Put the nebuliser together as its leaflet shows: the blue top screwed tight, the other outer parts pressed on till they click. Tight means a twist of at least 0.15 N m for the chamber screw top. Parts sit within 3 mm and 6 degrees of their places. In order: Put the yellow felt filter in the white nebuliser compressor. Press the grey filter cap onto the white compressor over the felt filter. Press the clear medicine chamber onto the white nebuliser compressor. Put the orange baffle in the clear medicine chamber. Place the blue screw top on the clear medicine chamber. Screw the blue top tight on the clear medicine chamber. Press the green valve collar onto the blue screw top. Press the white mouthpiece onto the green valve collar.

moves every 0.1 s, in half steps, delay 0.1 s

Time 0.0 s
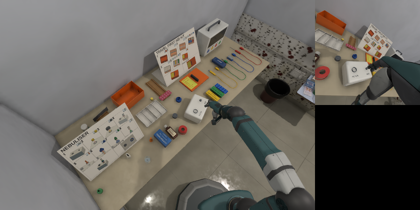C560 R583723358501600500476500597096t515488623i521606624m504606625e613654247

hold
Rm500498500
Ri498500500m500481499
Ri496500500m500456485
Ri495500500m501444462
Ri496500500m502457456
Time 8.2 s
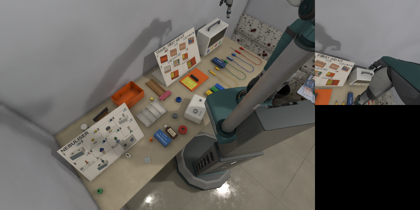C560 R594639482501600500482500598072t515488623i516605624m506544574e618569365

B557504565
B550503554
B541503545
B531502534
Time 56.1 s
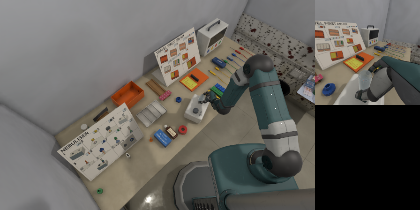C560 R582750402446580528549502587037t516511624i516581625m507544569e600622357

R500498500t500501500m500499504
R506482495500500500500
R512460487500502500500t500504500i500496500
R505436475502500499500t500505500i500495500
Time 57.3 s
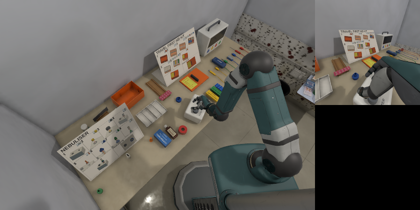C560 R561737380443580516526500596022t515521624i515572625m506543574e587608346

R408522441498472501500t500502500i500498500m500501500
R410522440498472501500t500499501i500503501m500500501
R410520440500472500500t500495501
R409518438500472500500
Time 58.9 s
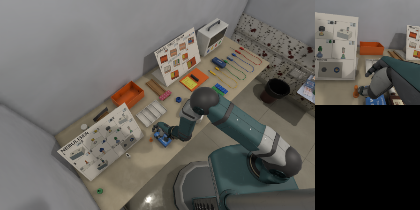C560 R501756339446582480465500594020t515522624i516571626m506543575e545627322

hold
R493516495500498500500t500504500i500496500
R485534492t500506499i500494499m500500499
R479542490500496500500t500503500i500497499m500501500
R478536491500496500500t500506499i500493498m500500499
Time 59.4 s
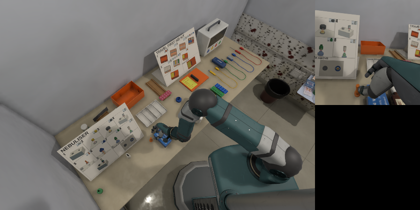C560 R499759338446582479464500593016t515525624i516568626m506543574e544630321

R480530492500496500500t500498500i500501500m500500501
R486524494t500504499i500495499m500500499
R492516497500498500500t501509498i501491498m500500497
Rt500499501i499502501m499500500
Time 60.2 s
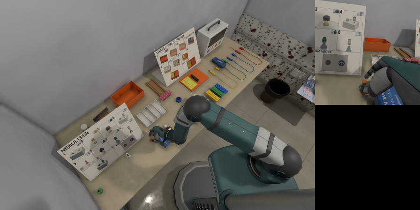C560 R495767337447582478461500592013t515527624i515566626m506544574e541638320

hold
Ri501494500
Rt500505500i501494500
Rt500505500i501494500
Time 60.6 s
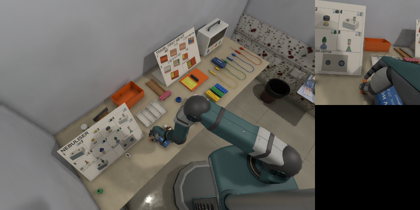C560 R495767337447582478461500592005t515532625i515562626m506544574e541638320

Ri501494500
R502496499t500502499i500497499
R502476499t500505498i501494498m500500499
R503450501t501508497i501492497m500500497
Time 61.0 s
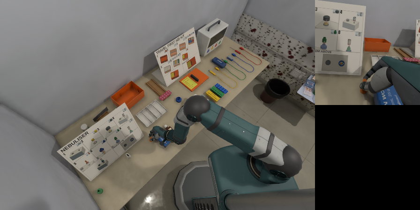C560 R495766337447582478461500592002t515534625i516558626m506544574e541637320

R507420505500502500500
R519404511500504500500t501509497i501492497m500500497
R540408527500510500500m500500497
R559424542500516500500m500500497
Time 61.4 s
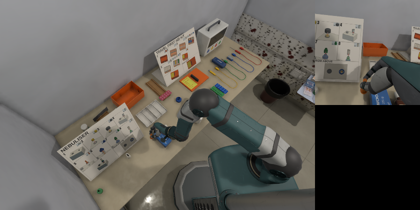C560 R497752338447582479463500593000t515535624i516557626m507544571e545623319

R574446555500520500500m500500497
R582464562500524500500
R587476566500526500500m500500497
R589482570499526498500
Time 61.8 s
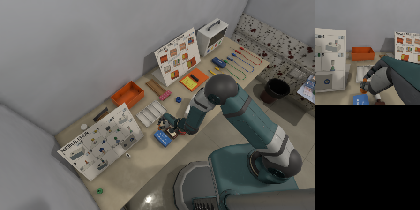C560 R511739348444582486475500597000t515536624i516557625m507544568e556611324

R591484571499526498500
R591484571500528500500m500500497
R592484568500528500500
R593484570500528500500
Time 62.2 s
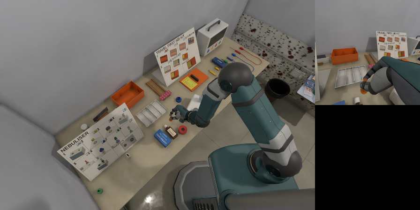C560 R529736362443582496494501600000t515536624i516557625m507544565e567606332

R593484570502528499500m500501499
R592480568502528499500
R592476568500526500500
R594476567500526500500
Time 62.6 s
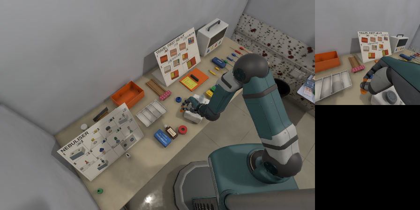C560 R547732377443582508514500599000t515536624i516557625m507545563e580603338

R594474567500526500500
R594476567500526500500
R591480566500524500500
R589488563501522497500
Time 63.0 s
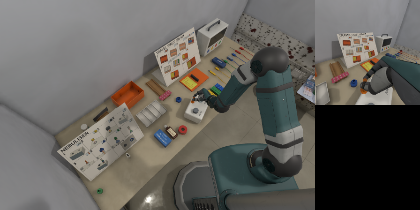C560 R566727390445582518532501595001t515536624i516557625m507545563e592599340

R575502552501518497500
R555516538500514500500
R533524521500508500500
R516524510
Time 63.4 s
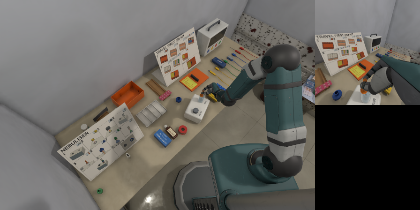C560 R580727401448582525544501590001t515536624i516557625m507545563e601599343

R508514503
hold
hold
R500500500500500500500
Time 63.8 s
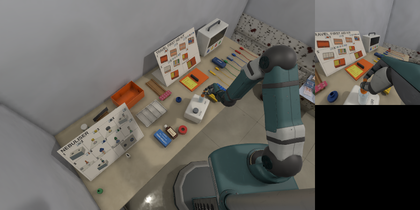C560 R582730403449582526546500589001t515536624i516557625m507545563e602602346

R500500500
R499502498504498498500
R498502496510496497500
R498506496510496497500
R498508496
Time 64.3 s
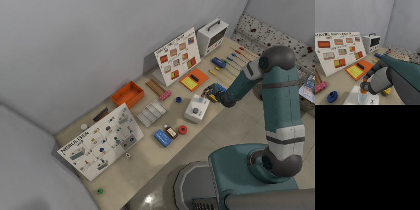C560 R582730402449582528544497590000t515536624i516557625m507545563e601603346

R499510498
R500510500
R500512500502500499500
R500512500
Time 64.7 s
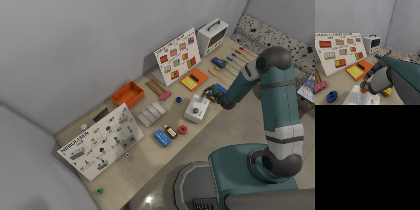C560 R582732402450581529544495590000t515536624i516557625m507545563e601605348

R500512500500500500500
R500512500
R500512500
R500512500
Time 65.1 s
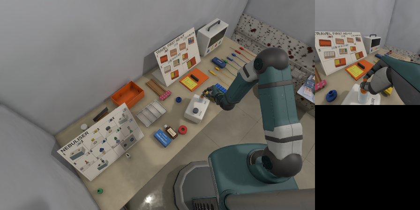C560 R582735402450581529543495590000t515536624i516557625m507545563e601608349

R500512500
R500512500
R502512499
R502512499
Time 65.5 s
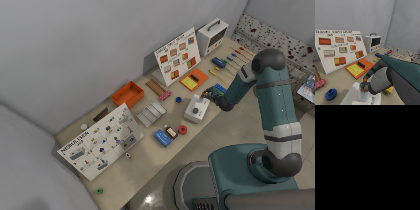C560 R582737402450581529543495590000t515536624i516557625m507545563e600610351

R500512500
R500512500
R500512500
R500510500
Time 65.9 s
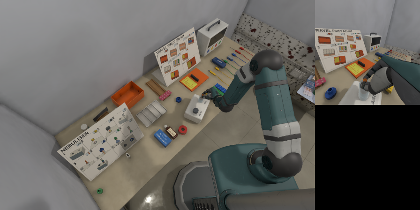C560 R582740402450581529543495590000t515536624i516557625m507545563e600613352

hold
Rt500507498i501491497
hold
hold
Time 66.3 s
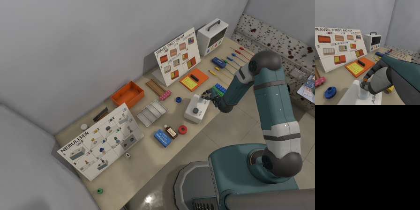C560 R582741402449581529543495590000t516536624i516558626m507545563e600614353

Rt500505499i501493498
Rt500501500i500498500
Rt500499500i500501500
Rt500496500i500503500
Rt500494500i499507500m500500501
Rt499486500i499513499m500501503
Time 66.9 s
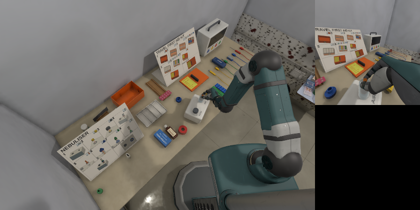C560 R582741402450581529543495590001t516536624i516559626m507545563e600614353

Rt499484501i499515500m500499507
Rt498482501i499515500m500499504
Rt498482502i499509501m499499506
Rt498482502i500499500m499499505
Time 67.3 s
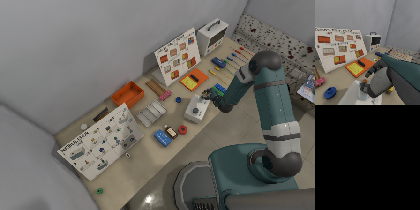C560 R582741403449581529544495590013t517531622i515573625m507544569e600614353

Rt497481502i500496500
Rt497480502i500495500m500500502
Rt497479502m500500502
Rt497478503
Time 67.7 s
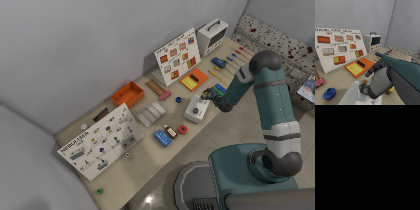C560 R582741403449581530544494590013t516529622i515570625m506543573e600614353

Rt496478503
Rt496477503
R500500491t496476502
R504482487499500498500t496475502
R504468487497498495500t497475501
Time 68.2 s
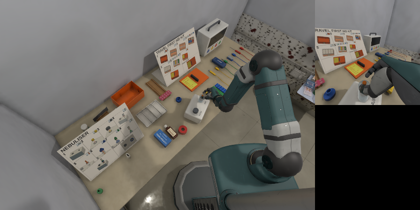C560 R583740403450581530544494590014t516528624i515570625m506543574e600613353

R491468500498488487500t500502500
R473486513495478480500t502516499
R455506522496474478500t502518499
R449518523496472478500t502512499
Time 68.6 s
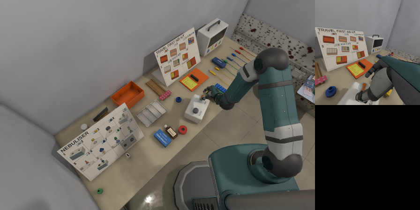C560 R581735402454586524536493593029t513512625i515570625m506543574e600607349

R448522521496470478500
R450520521496470478500t500497500i500505500
R450518521498470479500t500496500
R450520521498470479500t500492500i500507500
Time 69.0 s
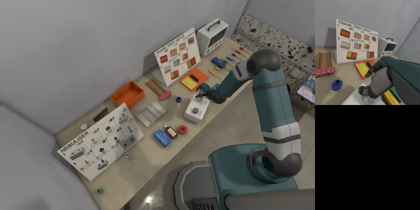C560 R571740407465593513515492599019t515523624i515570625m506543574e594610349

R448524521496470479500t500493500i500506500
R446526522496470479500t500494500i500506500
R448528521498470479500t500492500i500508500
R447528520499470480500t500495500i500506500
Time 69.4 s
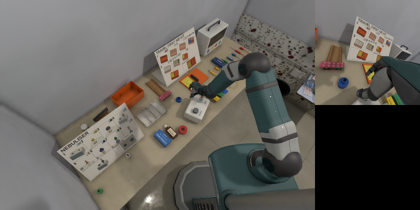C560 R561745411478598505492493599031t515515624i515578625m506543574e589614350

R447526520499470480500t500491500i500509500
R449528519499470480500t500495500i500505500
R453542517500472482500t500490500i500509500
R460554513500476487500
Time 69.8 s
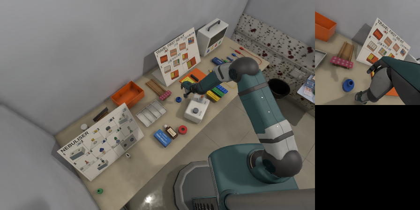C560 R551751415493600501469497595044t515507624i515588625m506543574e583621351

R475554508500486491500i500505500
R490542503500494496500
R497524499
hold
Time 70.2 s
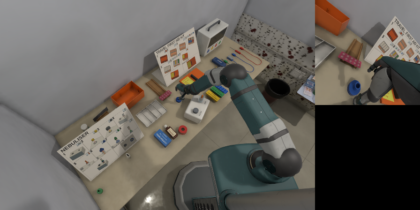C560 R545761417500600499458501591054t515500624i515594625m506543574e579632353

hold
R500502500t500501500i500499500
R502518499t500502500i500498500
R502536499t501506501i501493501m500500497
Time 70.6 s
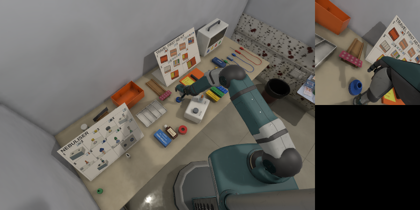C560 R545763417500600500458500591054t515500624i515594625m506543574e579633354

R502544499t500504500i500495500m500501500
R502544499t500504500i500496500
R502538499i500498499m500500501
R500530500t500503500i500496500
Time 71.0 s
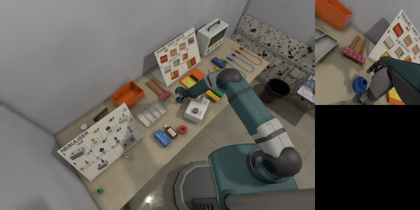C560 R546771417500600500458500591046t515505625i515588626m506544574e578640355

R500518500t500503500i500496500
hold
Rt500503500
Rt500499500i500499500
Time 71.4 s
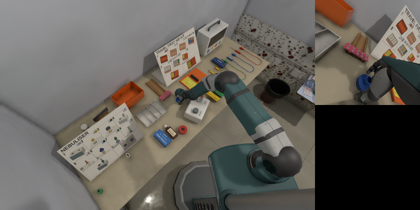C560 R546775417500600500458500591041t515508625i515584625m506543574e578644356

Rt500503500i500495500m500500499
Rm500500501
Ri500495500
Rt501503500i500495500m500500501
Rt501503500i500495500
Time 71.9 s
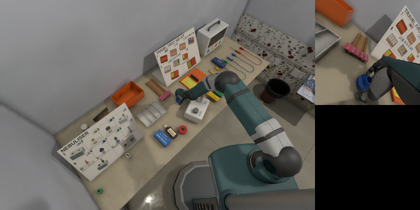C560 R546775417500600500458500591036t515511625i515579626m506543575e578644356

Rt500503500i500495500
Rt500504500i500495500
Rt500504500i500495500
R500500500500500500500t500504500i500495500
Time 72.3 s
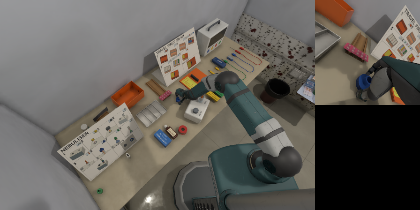C560 R546775417500600500458500591029t515514625i515574626m506543575e578644356

Rt500505500i500494500
R500496500t500503499i500496499
R502478499t500509499i501491498m500500498
R504454498t501515497i502486496m500500497
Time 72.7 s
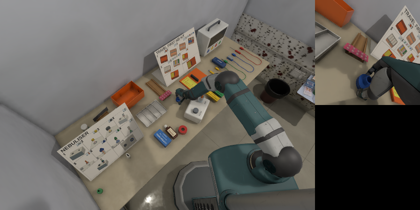C560 R546774417500600500458500591026t515516625i515571626m506543574e578644356

R513430496500502500500t501517497i502485496m500500497
R525414492500504500500t501518497i502484496m500500497
R542410486500506500500t501517497m500500497
R553412480498508501500m500500497
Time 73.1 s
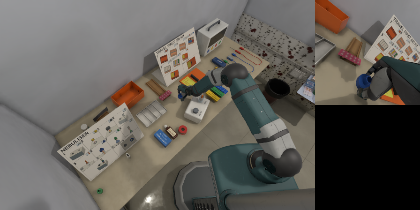C560 R549759415500600501460499592025t516518624i516570625m506543571e580631354

R561414479497510499500m500500497
R563416478497510499500
R568424475499510498500m500500497
R575430471499512498500
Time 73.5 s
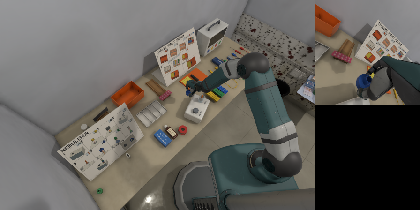C560 R561742411499600500466500594025t516518624i516570625m506544567e587612349

R581440471497514499500m500500497
R580454471498514501500
R564484477500512500500
R547512486499508498500m500501498
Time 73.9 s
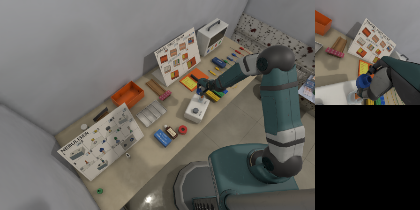C560 R577730405499600500476500597025t516518624i516570625m506544564e596599342

R526524494
R511524499
R504516498
R502506499500502500500
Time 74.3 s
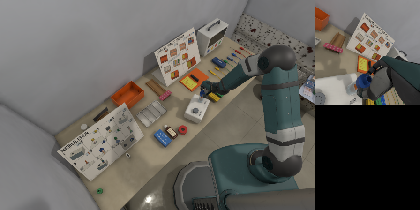C560 R581735403500600500478500597025t516518624i516570625m506545563e599600343

hold
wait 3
R503502501
R503504501
R502506499
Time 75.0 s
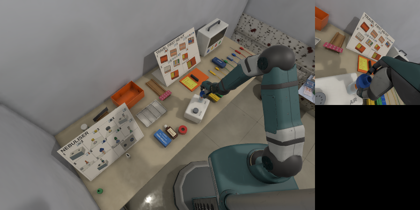C560 R582735403500600500478500598025t516518624i516570625m506545563e599601344

R500508500
R500510500
R500512500
R500512500
